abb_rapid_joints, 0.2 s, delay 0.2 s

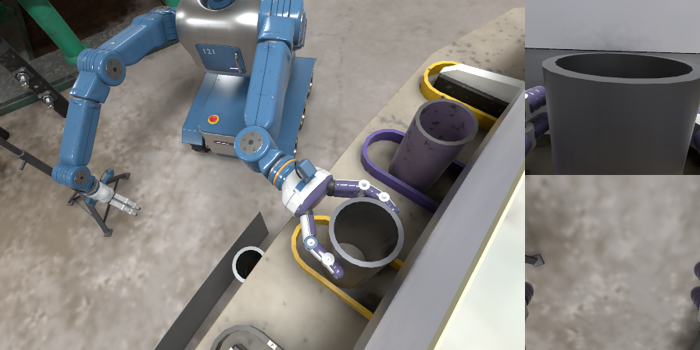R joints 113 5 49 -2 -64 -89, 687 -275 346, 0 0 -100, 8 100 0, 126, tips 0 -75 146, 12 74 147, -12 74 147. L joints 139 8 57 77 55 12, 758 494 796, 52 86 1, 86 -52 -1, 106, tips 0 66 145, 12 -58 146, -12 -57 147. Torso joints 143. Camera 899 436 1259, -41 -23 -88, -25 96 -13
T_ROB_R: MoveAbsJ [113.1,5.1,48.6,-2.2,-63.5,-89.0], vmax, fine, tool0;
T_ROB_R: g_MoveTo 126.1;
T_ROB_R: Set_thumb [0.0,-74.9,145.6];
T_ROB_R: Set_index [11.5,73.6,146.7];
T_ROB_R: Set_middle [-11.5,73.6,146.7];
T_ROB_L: MoveAbsJ [138.7,7.6,57.0,76.9,55.4,11.7], vmax, fine, tool0;
T_ROB_L: g_MoveTo 106.3;
T_ROB_L: Set_thumb [0.0,66.0,145.0];
T_ROB_L: Set_index [11.5,-57.8,146.3];
T_ROB_L: Set_middle [-11.5,-57.0,146.6];
Set_torso [142.9];

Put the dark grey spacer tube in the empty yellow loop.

T_ROB_L: MoveAbsJ [154.4,3.1,80.9,73.5,53.8,21.7], vmax, fine, tool0;
T_ROB_L: g_MoveTo 126.1;
T_ROB_L: Set_thumb [0.0,75.9,145.9];
T_ROB_L: Set_index [11.5,-74.0,146.7];
T_ROB_L: Set_middle [-11.5,-75.2,146.6];
